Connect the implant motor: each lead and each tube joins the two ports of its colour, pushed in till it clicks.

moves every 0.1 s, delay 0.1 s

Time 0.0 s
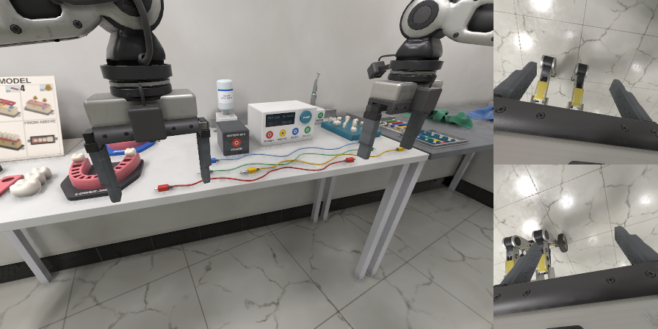C527 R565538343500600500592500539110e604496284 L467538311500600500592500539110e415496264 E477528

hold
R500499500 L500499500
R500495500e500495500 L500495500e500495500
R500490500e500490500 L500490500e500489500
R500485500e500485500 L500485500e500485500
R500482500e500482500 L500482500e500482500
R500477500e499479500 L500477500e501479500
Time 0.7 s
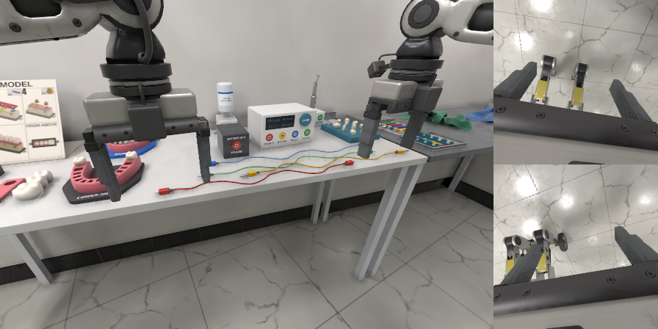C527 R565538343500600500592500539110e603496284 L467538311500600500592500539110e415496263 E477528

R500475500e499477500 L500475500e501478500
R500476500e499477500 L500476500e501478500
R500479500e500479500 L500479500e500479500
R500480500e500480500 L500480500e500480500
R500480500e500480500 L500480500e500480500
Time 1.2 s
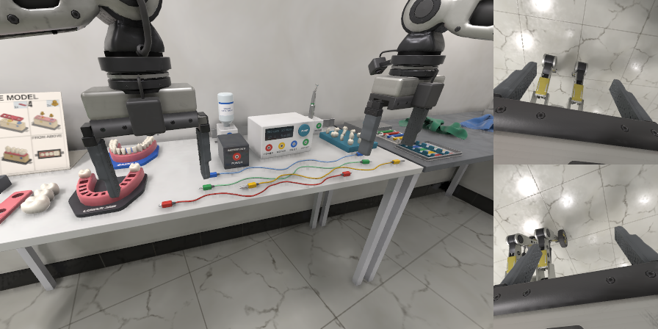C527 R565536343500600500592500539110e603495284 L467536312500600500592500539110e415495263 E477528

R500481500e500480500 L500481500e500480500
R500480500e500480500 L500480500e500480500
R500481500e500480500 L500481500e500480500
R500480500e500480500 L500480500e500480500
R500480500e500480500 L500480500e500480500
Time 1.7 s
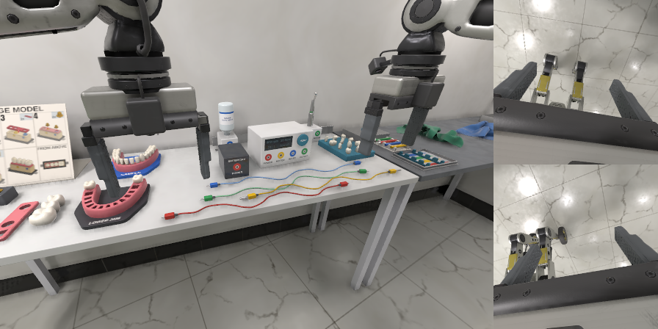C527 R565536343500600500592500539110e603495284 L467537312500600500592500539110e415495263 E477528

R500479500e500480500 L500479500e500480500
R500481500e500480500 L500481500e500480500
R500481500e500480500 L500481500e500480500
R500481500e500481500 L500481500e499481500
R500481500e500481500 L500481500e499481500
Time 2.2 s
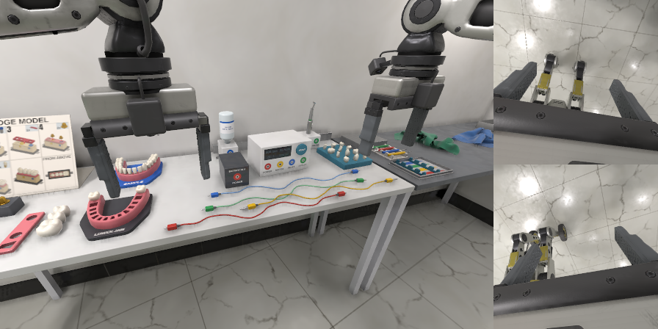C527 R565536343500600500592500539110e603495284 L467537312500600500592500539110e415495263 E477528

R500481500e500481500 L500481500e499481500
R500480500e500480500 L500480500e500480500
R500480500e500480500 L500480500e500480500
R500480500e500480500 L500480500e500480500
R500481500e500480500 L500481500e500480500
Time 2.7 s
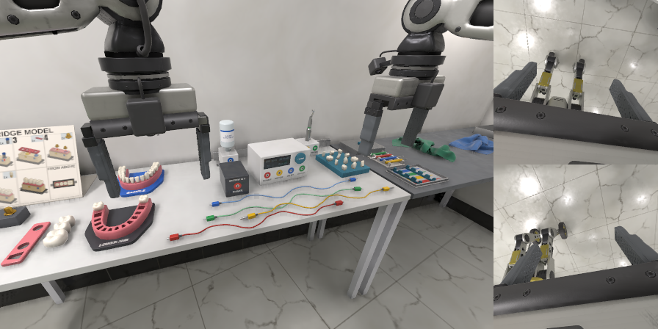C527 R565536343500600500592500539110e603495284 L467537312500600500592500539110e415495263 E477528

R500482500e500481500 L500482500e499480500
R500484500e501482501 L500484500e499482500
R500489500e502486501 L500489500e498486501
R500494500 L500494500e499492500
hold
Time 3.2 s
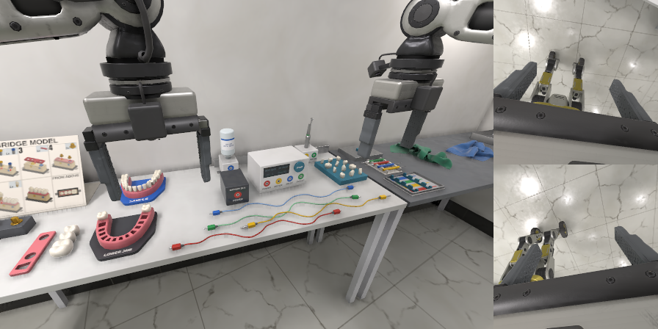C527 R565538343500600500592500539110e604496284 L467538311500600500592500539110e415496264 E477528

hold
R500499500
R500501500
R502503499500498500500
R503506499499497500500
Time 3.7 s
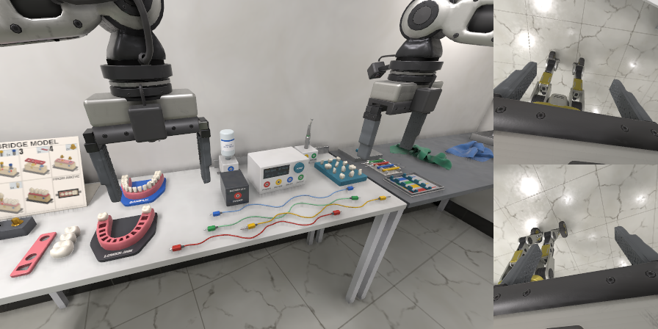C527 R565538343500600500592500539110e604496284 L467538311500600500592500539110e415496264 E477528

R504509498499496500500e502501498
R505512497499495500500e503501497
R506514496498494500500e504503497
R506518495498492500500e504505498
R507521494497491500500e505507497
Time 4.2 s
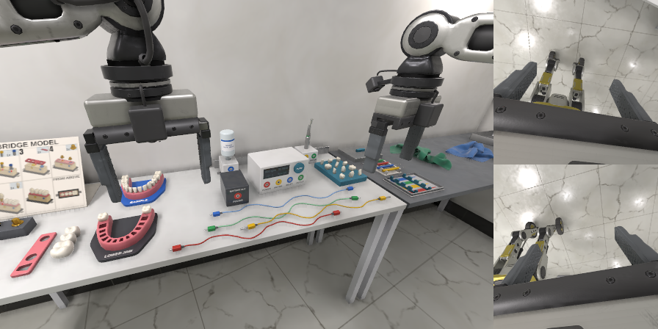C527 R568545342500600497588501548110e605498283 L467538312500600500592500539110e415496264 E477528

R507523493497490500500e506508497
R506525491497488501500e507509496
R505529489496487501500e507510496
R504531487496485502500e507511496
R503533485496483503500e508513496
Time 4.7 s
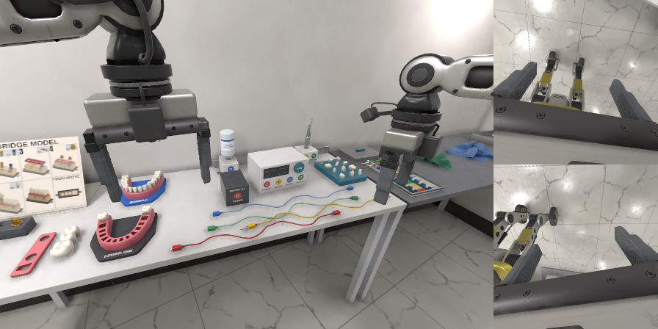C527 R571559337500600491575506566110e609503281 L467538312500600500592500539110e415496264 E477528

R500535486497482504500e508515497
R493536498504483507500e509520497
R483530522516486510500e509527499
R474517543526490512500e508530501
R466504553531492514500e506531503
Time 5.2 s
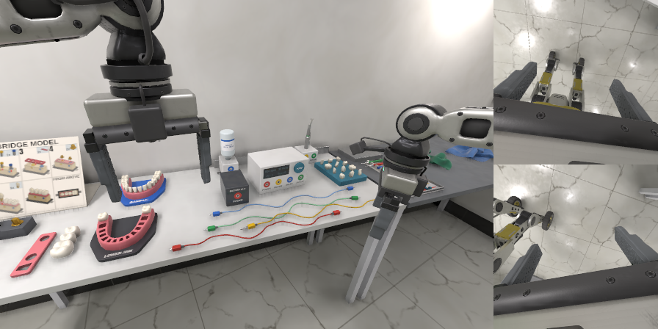C527 R567577339489599503550503586110e614513279 L467538312500600500592500539110e415496264 E477528

R459492555534491515500e503532506
R453481554536490516500e501532508
R446469549537488517500
R440456541538486517500
R435443531540485518500e491528516
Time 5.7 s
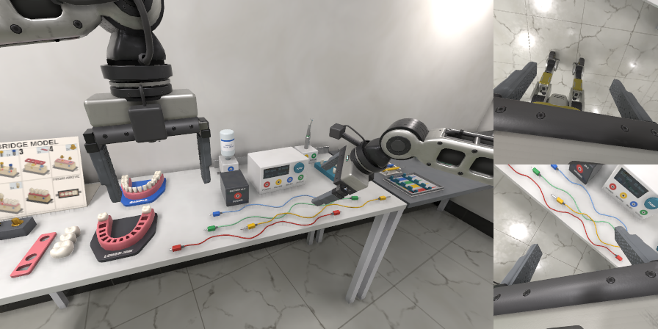C527 R541568367456572554538460583110e615531283 L467538311500600500592500539110e415496264 E477528

R434431519541484518500e489524517
R444424509543484516500e488518516
R468425505545488509500e492506510
R496433504545493500500e501491500
R512443500543495494500e507484493
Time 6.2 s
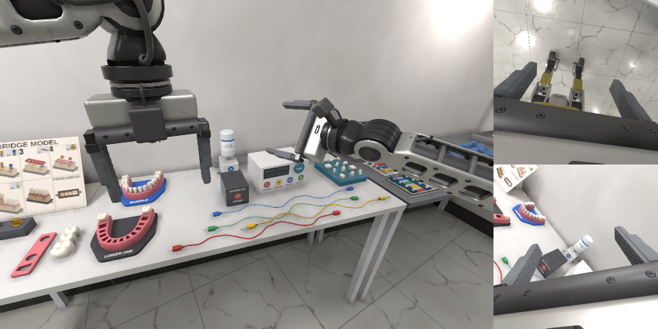C527 R515532374428505569534415541110e609543291 L467539311500600500592500539110e415496264 E477528

R514454493541495489500
R512464485539493486500
R509477478536490482500
R503494472533488479500
R490512466529484478500
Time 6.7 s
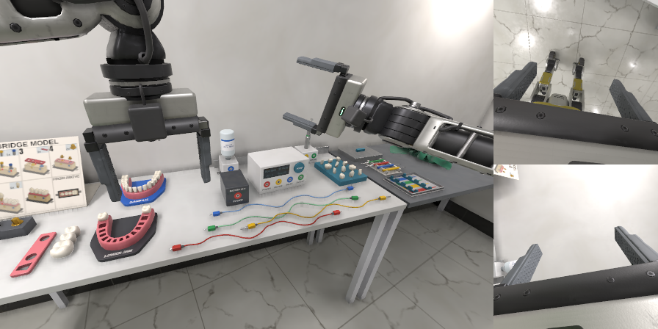C527 R521512367416479549508404474110e613533286 L467538312500600500592500539110e415496264 E477528

R473528459526479477500
R462541454524475476500e493506514
R462548452523474476500e490505517 Le499497499
R469552453522473475500e489502518 Le501499499
R479555456522473474500e489502518
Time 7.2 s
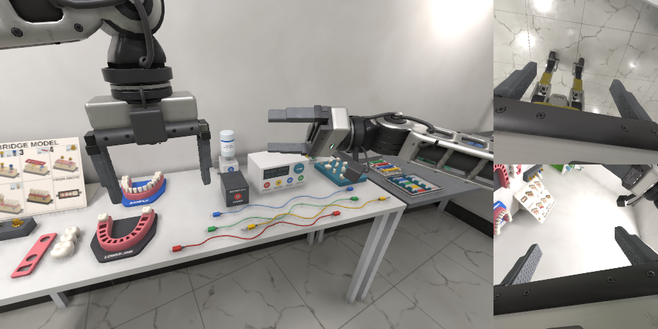C527 R505532343400507504492428431110e612535289 L467539312500600500592500539110e415496263 E477528

R489556462521474473500e489499517
R499557468520475473500e489496517
R507554476519476473500e489493516
R515551484518478473500e488491514 Le499504501
R522546491518480473500e488489512
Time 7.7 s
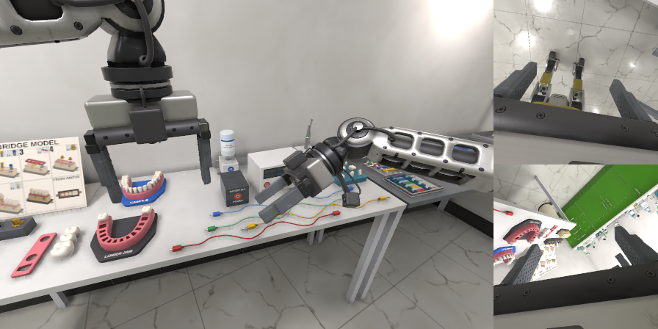C527 R503562325424558472504462408110e605534298 L467539312500600500592500539110e415496263 E477528

R527539498517482473500e489489511
R531533504516483473500e490488510
R533526509516485474500e490488509
R533519513515487475500e492488507
R533513516513489476500e491487507
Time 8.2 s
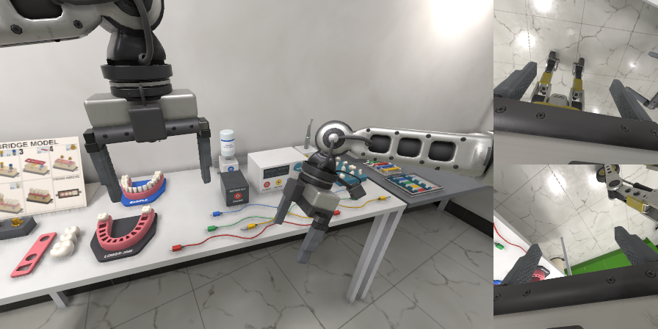C527 R520580326471594480523486404110e600527303 L467538311500600500592500539110e415496264 E477528

R532508517512491478500e493488505
R530503517512492480500e495489503
R528499516511493481500e495491503
R525496516509495483500e494490503
R521494515508496486500e495490502
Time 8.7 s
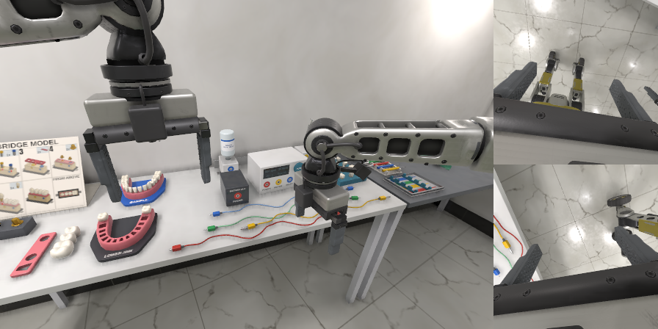C527 R536583336511599500535496406110e596521306 L467538311500600500592500539110e415496264 E477528

R518493513507497488500e497492501
R515494509506498490500e497494501
R511495507505498492500e497495501
R508496506503499494500
R505498503502499497500
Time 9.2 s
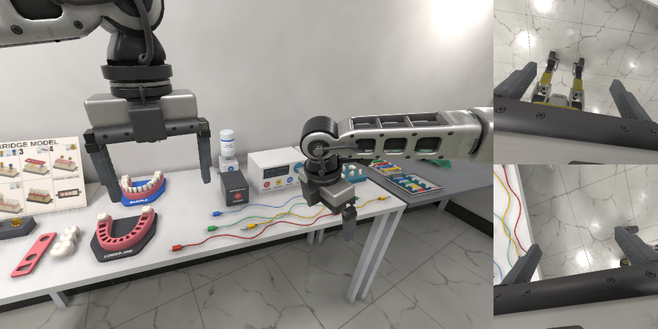C527 R545579342530595512539500408110e594517307 L467538311500600500592500539110e415496264 E477528

R502499501501500499500
hold
hold
hold
B500500498
B500500491
